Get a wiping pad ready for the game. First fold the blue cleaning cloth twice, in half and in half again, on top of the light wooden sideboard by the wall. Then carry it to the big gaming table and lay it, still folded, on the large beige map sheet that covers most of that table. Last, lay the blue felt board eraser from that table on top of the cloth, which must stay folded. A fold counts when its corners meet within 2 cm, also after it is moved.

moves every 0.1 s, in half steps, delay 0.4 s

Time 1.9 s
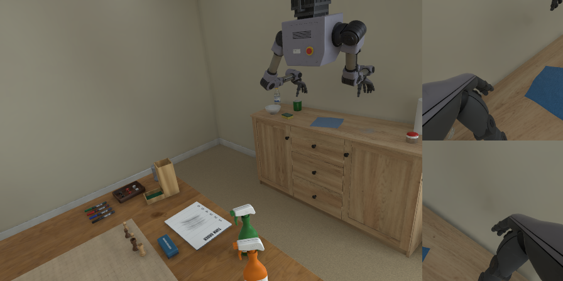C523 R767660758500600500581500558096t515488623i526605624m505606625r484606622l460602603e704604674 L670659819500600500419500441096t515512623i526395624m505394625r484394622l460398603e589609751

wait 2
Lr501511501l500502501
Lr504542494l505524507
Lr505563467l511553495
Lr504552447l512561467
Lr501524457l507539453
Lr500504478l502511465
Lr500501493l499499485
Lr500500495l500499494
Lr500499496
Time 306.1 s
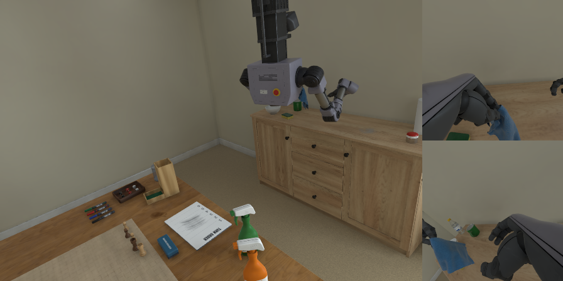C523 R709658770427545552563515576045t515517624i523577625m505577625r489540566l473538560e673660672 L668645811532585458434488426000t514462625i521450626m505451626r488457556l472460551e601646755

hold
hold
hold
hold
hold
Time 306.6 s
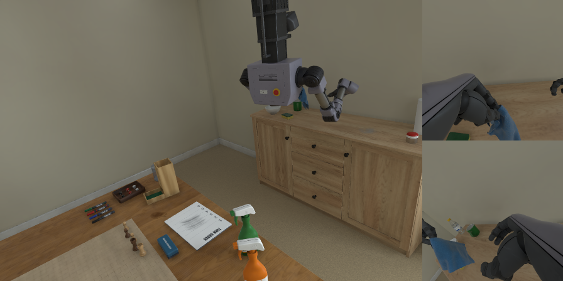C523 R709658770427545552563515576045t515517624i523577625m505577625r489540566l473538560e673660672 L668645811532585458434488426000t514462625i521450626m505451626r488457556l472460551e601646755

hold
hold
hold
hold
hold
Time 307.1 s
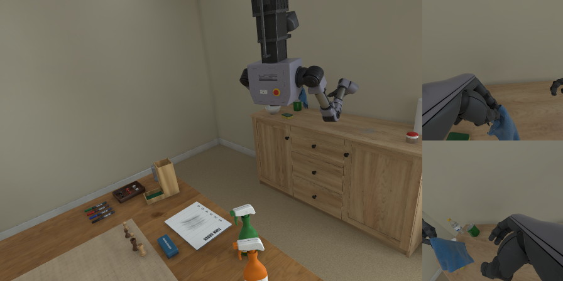C523 R709658770427545552563515576045t515517624i523577625m505577625r489540566l473538560e673660672 L668645811532585458434488426000t514462625i521450626m505451626r488457556l472460551e601646755

hold
hold
hold
hold
hold
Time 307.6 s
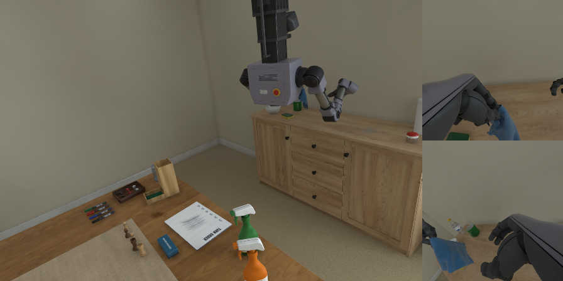C523 R709658770427545552563515576045t515517624i523577625m505577625r489540566l473538560e673660672 L668645811532585458434488426000t514462625i521450626m505451626r488457556l472460551e601646755

hold
hold
hold
hold
hold
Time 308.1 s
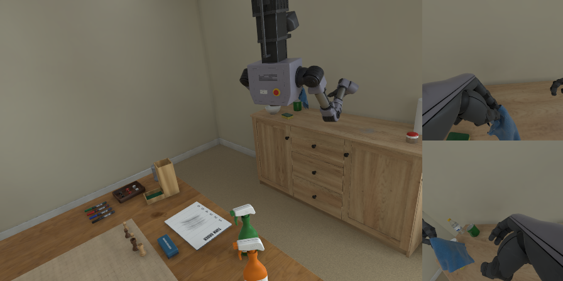C523 R709658770427545552563515576045t515517624i523577625m505577625r489540566l473538560e673660672 L668645811532585458434488426000t514462625i521450626m505451626r488457556l472460551e601646755

hold
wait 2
R500526504508498501500 L504498498508510499500
R501554508516494501500 L508496497518522498500
R499574510522492504500 L508496495522526496500
R501576510522492504500 L509496493522526496500
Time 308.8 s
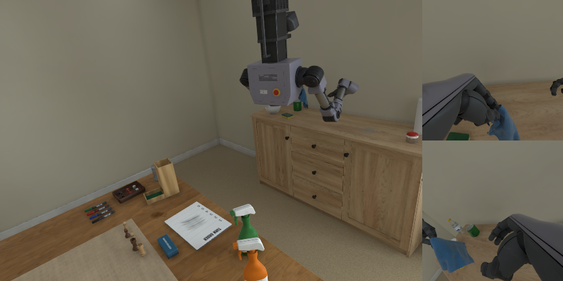C523 R709658770427545552563515576045t515517624i523577625m505577625r489540566l473538560e673660672 L668645811532585458434488426000t514462625i521450626m505451626r488457556l472460551e601646755

R501570510520494502500 L509496493522528496500
R501550508516496501500 L510496495522528496500
R500526504508498501500 L510496495522526496500
L510496495522526496500
R500500500 L508496495520526496500
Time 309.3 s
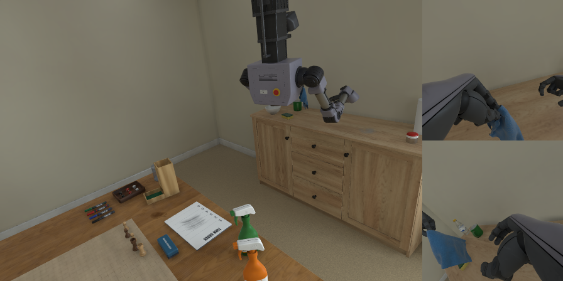C523 R709671772423536553558506581045t515517624i523577625m505577625r489540566l473538560e673661670 L669644810528590465422500438000t514462625i521450626m505451626r488457556l472460551e601645755

L508496495520526496500
L508496495522526496500
L508496495522526496500
L508496495522528496500
L508496495522528496500
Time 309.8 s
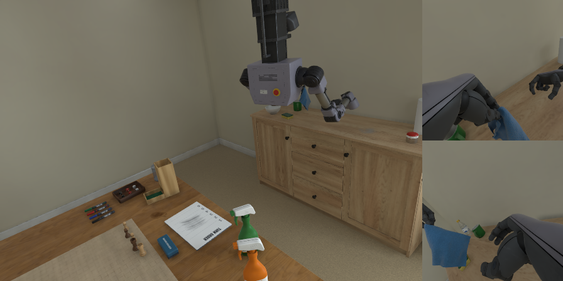C523 R709678773422532554557500582045t515517624i523577625m505577625r489540566l473538560e674660670 L672643809524595478409514461000t514462625i521450626m505451626r488457556l472460551e602645754

L508496495520526496500
L506498495520524498500
L504498496512516499500
L502500498504506498500
hold
